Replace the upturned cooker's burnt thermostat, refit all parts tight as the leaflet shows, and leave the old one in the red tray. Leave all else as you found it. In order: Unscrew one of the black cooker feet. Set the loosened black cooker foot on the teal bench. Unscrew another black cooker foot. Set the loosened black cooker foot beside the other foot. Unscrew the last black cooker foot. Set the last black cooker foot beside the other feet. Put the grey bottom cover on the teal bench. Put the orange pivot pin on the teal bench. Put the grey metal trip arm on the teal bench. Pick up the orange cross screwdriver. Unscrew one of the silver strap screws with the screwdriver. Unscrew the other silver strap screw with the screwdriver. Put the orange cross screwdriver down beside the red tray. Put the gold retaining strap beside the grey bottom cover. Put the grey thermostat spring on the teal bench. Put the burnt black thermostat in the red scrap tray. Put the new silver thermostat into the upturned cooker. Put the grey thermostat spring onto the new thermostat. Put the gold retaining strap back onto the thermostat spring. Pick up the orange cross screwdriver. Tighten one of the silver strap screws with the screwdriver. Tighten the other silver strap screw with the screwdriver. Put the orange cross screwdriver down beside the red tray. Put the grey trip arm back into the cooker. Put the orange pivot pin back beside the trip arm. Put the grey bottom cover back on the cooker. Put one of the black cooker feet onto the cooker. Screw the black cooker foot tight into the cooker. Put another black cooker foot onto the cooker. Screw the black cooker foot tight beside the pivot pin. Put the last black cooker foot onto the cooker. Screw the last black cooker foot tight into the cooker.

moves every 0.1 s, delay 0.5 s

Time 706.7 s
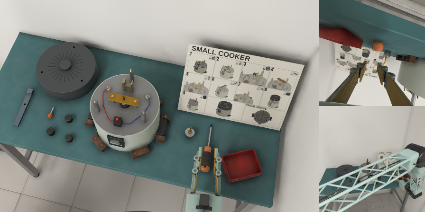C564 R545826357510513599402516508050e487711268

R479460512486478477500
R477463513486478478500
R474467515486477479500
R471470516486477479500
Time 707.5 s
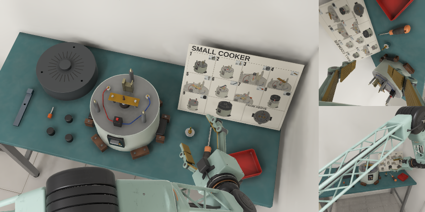C564 R532790363479554582445562445126e468665278

R464486521488474482500
R463488521488473483500
R463491521488473483500
R463493521489472484500
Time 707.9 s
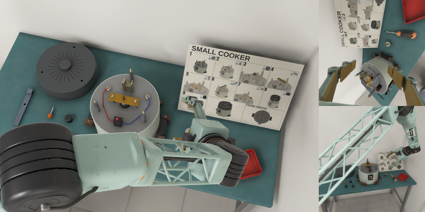C564 R518780371474574562488561422126e453646289

R463494521489472485500
R463497521489472485500
R463498521490471486500
R464499521491471486500
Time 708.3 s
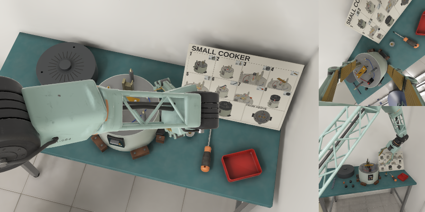C564 R503774379477589540533546418126e437633302

R464502521491471487500
R465505520491472489500
R471512517492479493500
R478519512494487497500
